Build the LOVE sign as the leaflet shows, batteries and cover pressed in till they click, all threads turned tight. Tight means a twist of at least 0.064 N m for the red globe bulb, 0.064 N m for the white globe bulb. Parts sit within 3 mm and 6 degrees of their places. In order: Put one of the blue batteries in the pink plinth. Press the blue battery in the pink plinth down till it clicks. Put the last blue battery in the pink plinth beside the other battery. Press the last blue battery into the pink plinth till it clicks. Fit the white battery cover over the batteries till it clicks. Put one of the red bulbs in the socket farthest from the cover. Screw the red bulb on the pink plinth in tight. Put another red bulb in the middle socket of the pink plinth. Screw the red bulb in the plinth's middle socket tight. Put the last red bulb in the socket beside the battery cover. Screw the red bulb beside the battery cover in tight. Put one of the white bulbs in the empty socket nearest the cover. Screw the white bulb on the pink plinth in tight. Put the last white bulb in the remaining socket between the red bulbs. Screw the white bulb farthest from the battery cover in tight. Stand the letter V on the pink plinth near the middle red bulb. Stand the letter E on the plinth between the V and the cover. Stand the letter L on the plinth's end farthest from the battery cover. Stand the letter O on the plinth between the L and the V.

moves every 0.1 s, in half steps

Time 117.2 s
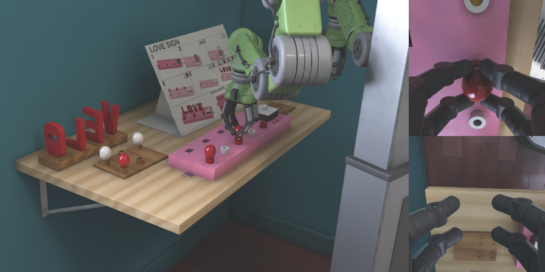C523 R610637709500600500451500413030t518477646i518523647m482523646r482477647e619597636 L532661640500600500582500443004t519509645i518489645m482491645r482511646e544598563

L499504496
hold
Lt499496499i500506498m500506498
Lt499501500i500502499m500501500r500497499
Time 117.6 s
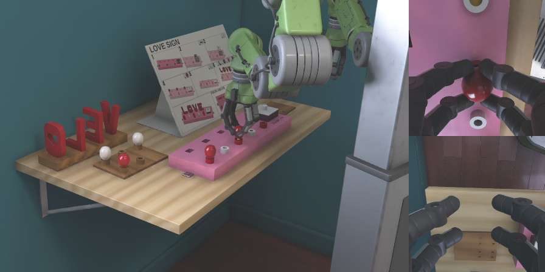C523 R610637709500600500451500413030t518477646i518523647m482523646r482477647e619597636 L532661640500600500582500442004t519509645i518489645m482491645r482511646e544597563

Lt499508501i500495501m500493501r500505500
Lt499511501i500491501m500489502r500509501
Lt499511501i500490502m500488502r500510501
Li500492501m500492501
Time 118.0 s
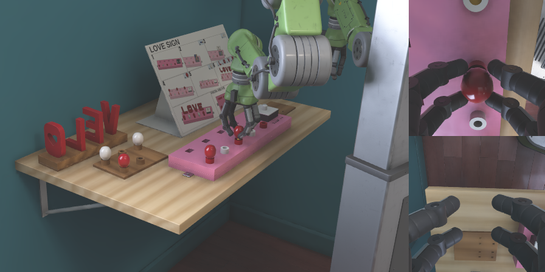C523 R610637709500600500451500413030t518477646i518523647m482523646r482477647e619597636 L532662640500600500581500442021t518519647i518482646m482482647r482518646e544597563

Lt500502500i500497500m500497500r500503500
hold
L501498498500486500500t500499500i500501500
L501498498500442500500
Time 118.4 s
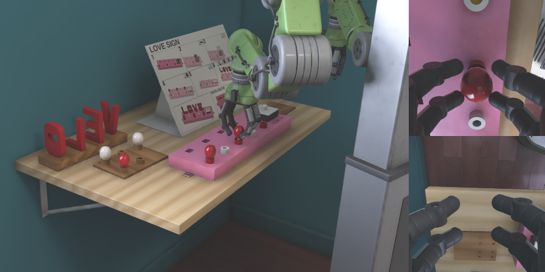C523 R610637709500600500451500413030t518477646i518523647m482523646r482477647e619597636 L532662639500600500584500445026t518521647i518479647m482479647r482521646e544597563

L499498497500402500500
L499500497500386500500
L501500498500384500500
L501498498502382501500
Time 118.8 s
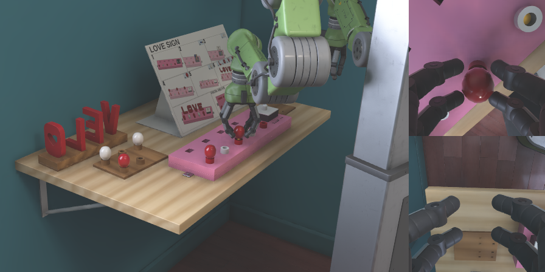C523 R610637709500600500451500413030t518477646i518523647m482523646r482477647e619597636 L532662640500600500598500521025t518521647i518479647m482479647r482521646e544600564

L501498496501384503500
L499498497500384500500
L501498498500384500500
L501500498500384500500
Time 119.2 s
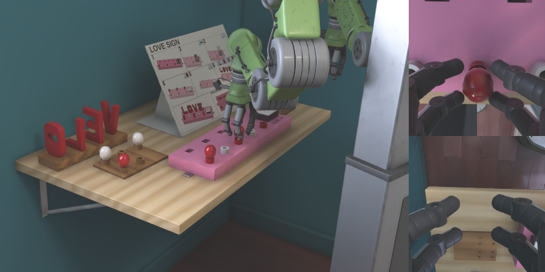C523 R610637709500600500451500413030t518477646i518523647m482523646r482477647e619597636 L532662639500600500556500583025t518520647i518479647m482479647r482521646e544604563

L501500498500384500500
L499498497500382500500
L499498497500384500500
L501498498500384500500
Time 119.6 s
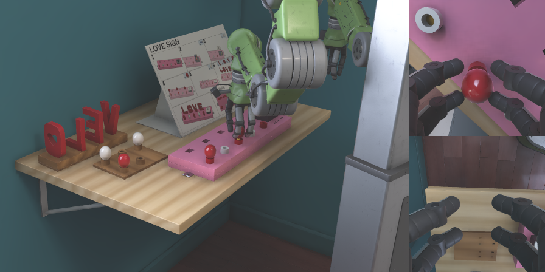C523 R610637709500600500451500413030t518477646i518523647m482523646r482477647e619597636 L532662639500600500462500592025t518520647i518479647m482479647r482521646e544608564

L501498498500384500500
L499500497500382500500
L499500497500384500500
L501498498500384500500
